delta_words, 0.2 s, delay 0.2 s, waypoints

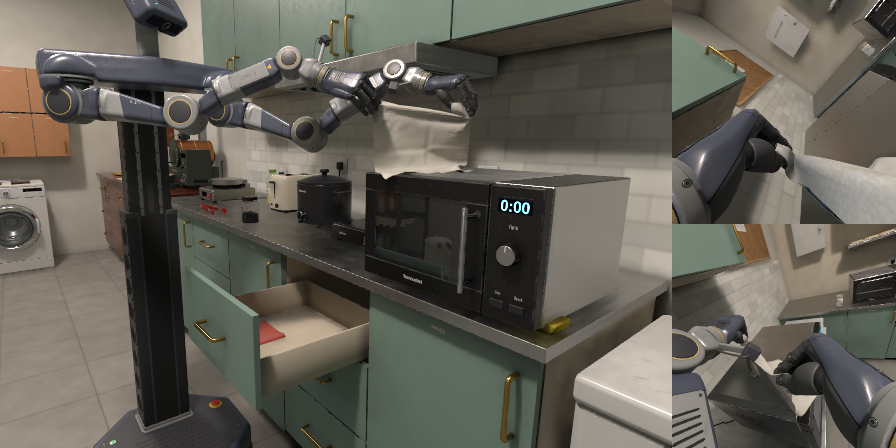R 100 -96 1144, 70 58 42, 57 -10 -82, 0, tips 13 43 125, 22 51 126, 4 51 127, -13 47 121, -27 49 109. L 346 -72 1146, 59 80 -15, -55 53 65, 0, tips 15 -40 125, 18 -51 126, 4 -49 126, -12 -47 122, -28 -49 109. Camera 1271, 0 19 98, 100 0 0

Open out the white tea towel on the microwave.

R left 3 up 61 near 56 tipaway 1 cw 5 tipright 4t505522490i498488495m501492496r500501501l500500500 L left 3 up 59 near 53 tipaway 4 cw 5 tipright 7t503476490i501514494m501506497r500499500l500499500
